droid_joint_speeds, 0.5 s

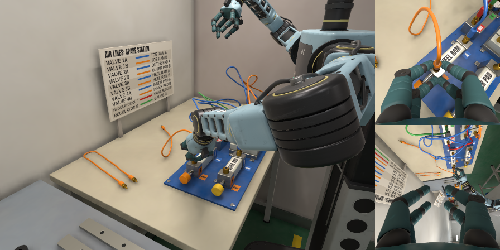R joints 123 79 -80 114 -53 86 77, 398 -229 461, 32 56 -77, -87 50 0, 26, tips 19 -21 131, 19 21 131, -19 21 131, -19 -21 131. L joints 90 71 -116 128 -103 31 -92, 413 133 103, 29 -56 -78, -86 -50 4, 9, tips 18 12 131, 19 -13 130, -19 -4 130, -19 6 130. Torso joints 771. Base. Camera 257 772 495, 25 -88 -40, -96 -27 -2

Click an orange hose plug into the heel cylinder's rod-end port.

[0.00, 0.00, 0.00, 0.00, 0.00, 0.00, 0.00, 0.76, 0.000, 0.000, 0.000, 0.000, 0.000, 0.000, 0.000, 0.000, 0.000, 0.000, 0.000, 0.000, -0.03, -0.02, -0.01, -0.02, -0.03, -0.03, 0.01, 1.00, 0.000, 0.000, 0.000, 0.000, 0.000, 0.000, 0.000, 0.000, 0.000, 0.000, 0.000, 0.000, 0.000, 0.000, 0.000, 0.000]
